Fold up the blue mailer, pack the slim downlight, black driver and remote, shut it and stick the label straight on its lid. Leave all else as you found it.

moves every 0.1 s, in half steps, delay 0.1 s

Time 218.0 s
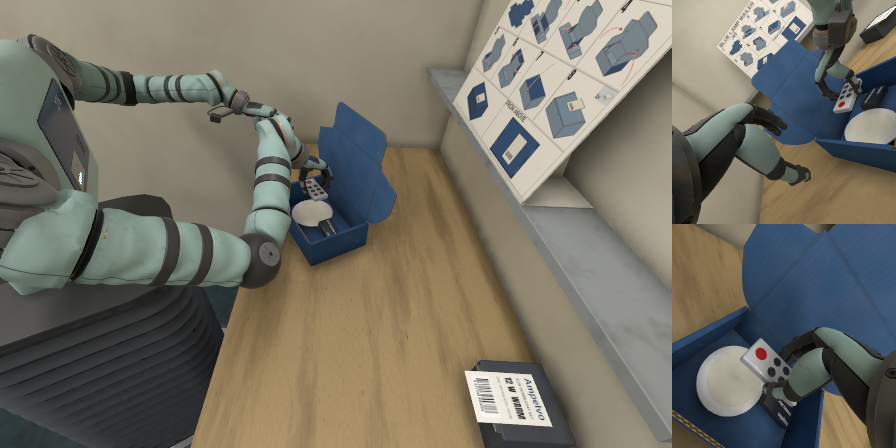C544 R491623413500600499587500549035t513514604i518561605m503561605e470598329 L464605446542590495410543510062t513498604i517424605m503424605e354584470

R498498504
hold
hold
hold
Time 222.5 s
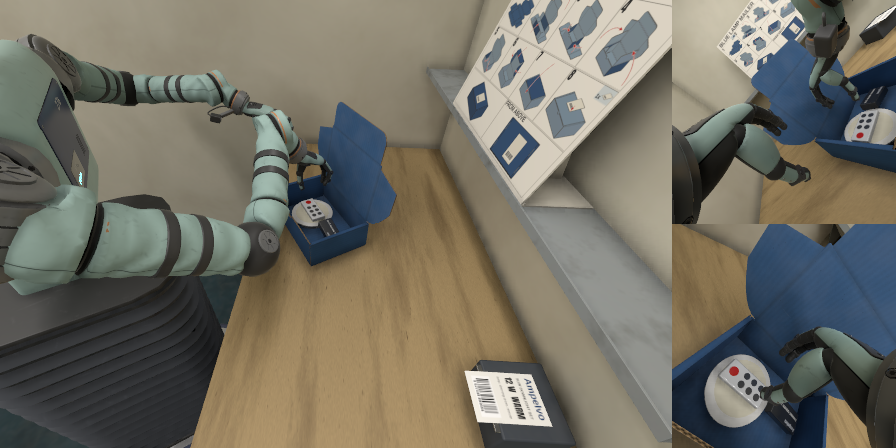C544 R490623416500600500588500548051t513508604i518571606m503571605e469597331 L464605446542590495410543510062t513498604i517424605m503424605e355584470

R482488398512474490500t500504500e525528382 L542424446500478496500t500497500i500502500
R482488398510472488500t500502500m500498500 L542424446500478496500t500496500i500502500m500502500
R480488400510472488500t500503500i500498500 L540424450502478496500t501488500i500508500m501505500
R480488404510474488500t500507500i500495500m500497500 L540424454502480496500t500495500i500505500
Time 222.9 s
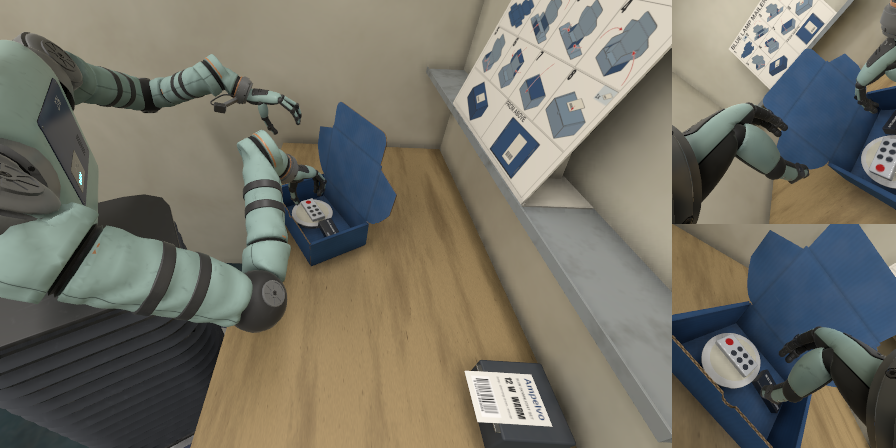C544 R487620396509599509577488563047t513510605i518569606m503570605e474602307 L473590436544590501410544497056t513494604i517426605m503426605e372587468

R482490412508476488500t500502500i500499500m500499500 L542428456500480498500i500504500m500505500
R484494424506478490500t500506499i500496499m500497499 L546434462500480500500t500497500i500502500m500502500
R486502460502486498500t500498500i500501500m500499500 L562448478500486504500t500501500m500502500
R490512500496496504500t500498500i499500500m500499500 L578462496498490508500t500498500i500502500
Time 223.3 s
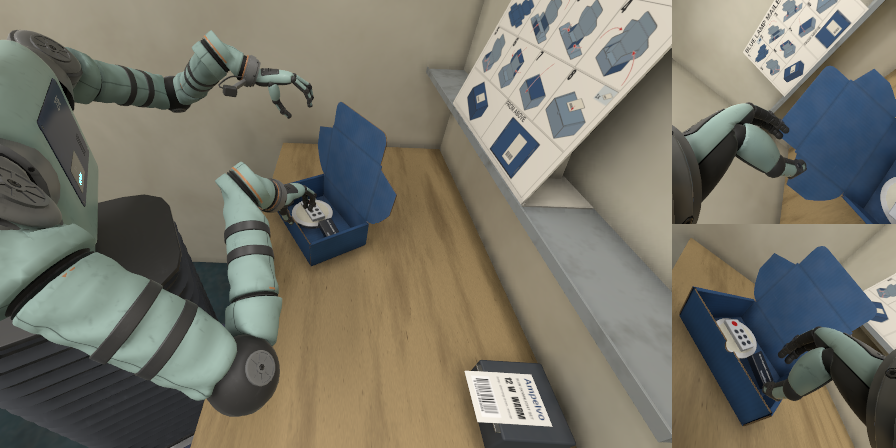C544 R483618377515597518563476574040t513514604i518566605m503567605e474601281 L483575427545589508413545483044t513488604i517432605m504431605e395583463

R494518524492502506500i500501500 L586472512498492510500t500494500i500505500m500503500
R496518536492504506500t500499500i500499500m500499500 L588476518498494512500t499500500i500501500m499500500
R496516536492506506500e504506548 L584478516496496512500t500496500i500503500m500502500
R494514530494506506500e502504542 L574480514498496510500t500503500i500499500
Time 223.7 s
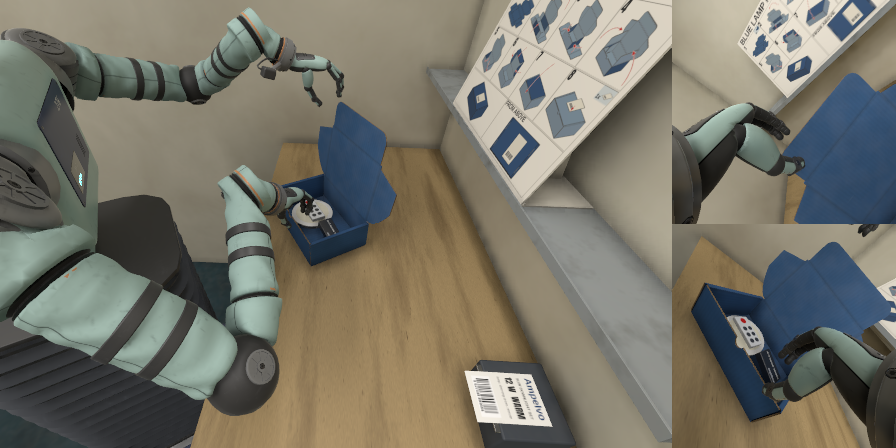C544 R482622381512598514563482575041t513513604i517566605m503566605e474602286 L502569428536593510410537476037t513484605i517436605m503433605e412573455

R494508518496504502500 L546486508500496506500t500502500
R496502508498502500500 L520492504
hold
L498496502
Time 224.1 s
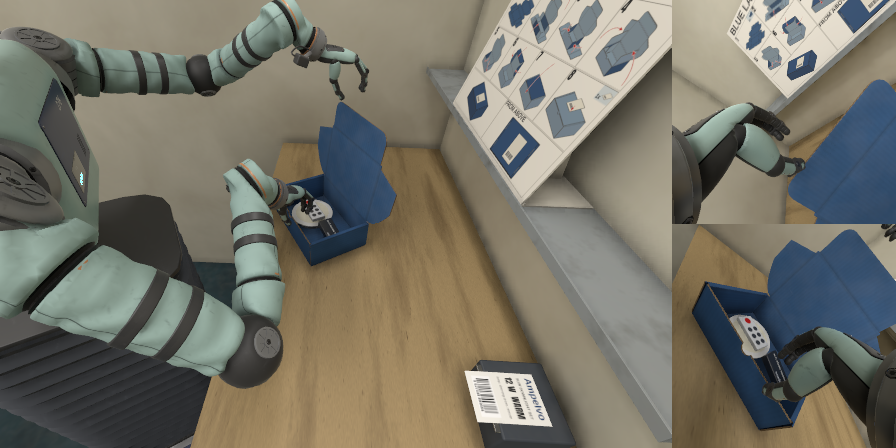C544 R482625385509599510566486574040t513513604i518565605m503566605e474603292 L514566430530595509409531474039t513486604i517435605m504434605e420566450

hold
hold
hold
hold
R496496500
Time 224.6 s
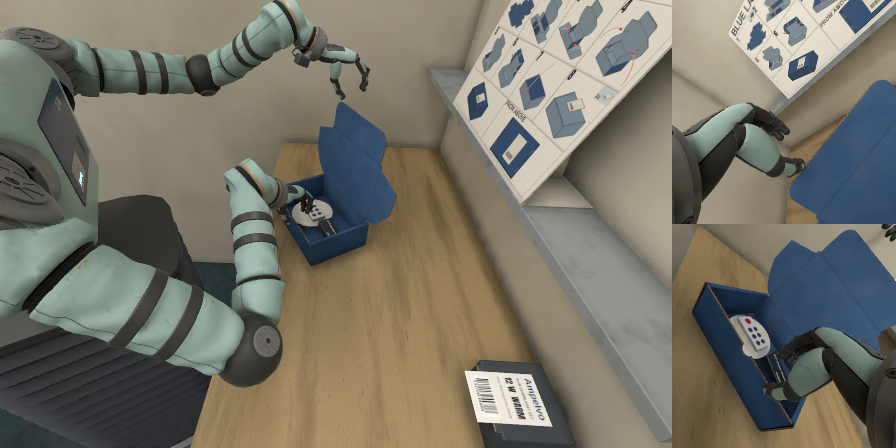C544 R482625385509599510566486574040t513513604i518565605m503566605e474603292 L514566430531595509409532474039t513486604i517435605m504435605e420566450

hold
hold
R498498500
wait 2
R498512500t500503500i500498500m500499500 L496516498t500499500i500501500m500501500
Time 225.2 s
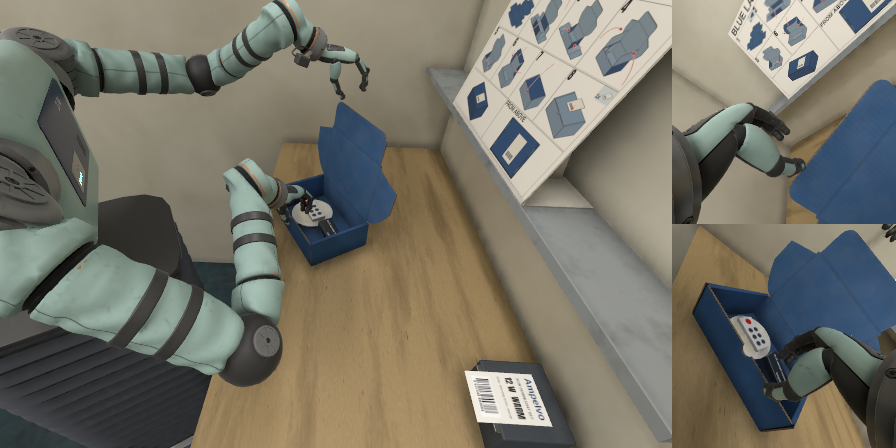C544 R482625386509599510566486574040t513513604i518565605m503566605e474603292 L514566430531595509409532474039t513486604i517435605m504435605e420566450

R498528498t500507500i500496500m500498500 L494534496t500498500i500502500m500502500
R498534498t500501500i500499500m500499500 L494538496t500496500i500503500m500501500
R498536498t500506499i500496499m500497499 L492538496t500498500m500502500
R496534498t500499500i500499500m500498500 L492540496t500497500i500502500m500501500
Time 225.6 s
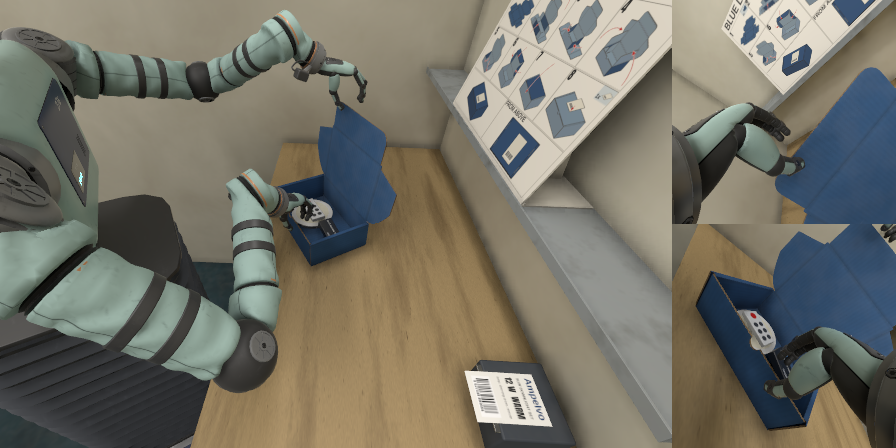C544 R482632385509599510566486574035t513517604i518563605m503564605e472605291 L513573430531595509409532474035t513484605i517437605m504436605e419571450

R496530498 L494536496t499500500i501500500m500502500
R498518498i500501501 L496520498t500501500m500501500
Ri500501500 L496504500t500501500
hold
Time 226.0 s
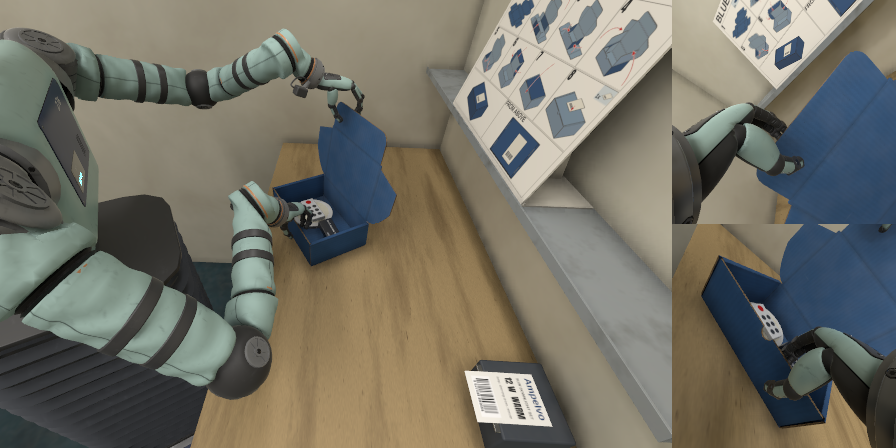C544 R481638385509599510566486574033t513516604i517562606m503563605e470607290 L513580429531595509409532474034t512484605i518438605m504438605e417575450

Rt500502500i500498500m500498500 Lt500497500i500503500m500502500
Rt500504500i500496500m500499500 Lt500495499m500501500
Rt500502500i500498500m500498500 Lt500498500m500501500
Rt500505499i500497499 Lt500496499i499503499m500501500
Rt501510498i500494499m500496499 Lt501491498i499506498m500503499
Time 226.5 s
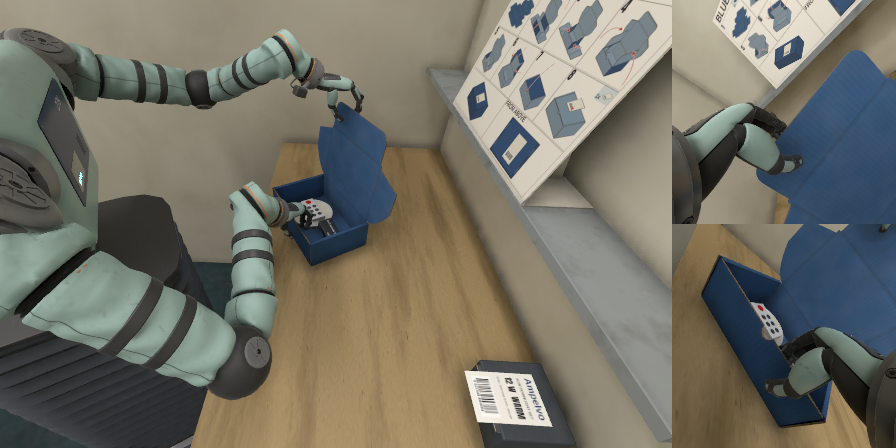C544 R481638385509599510566486574029t513519604i517559605m503561605e470607290 L512580429531595509409532474029t513481604i518440605m504439605e416575450

Rt500499500i501500500m500499500 Lt500498500i500502500m500503500
Rt500504500i500497500m500498500 Lt500496500i500503500m500502500
Rt499497501i500501501 Lt500503501i500498501
Rt500502500i500498500 Lt500499500i500501500
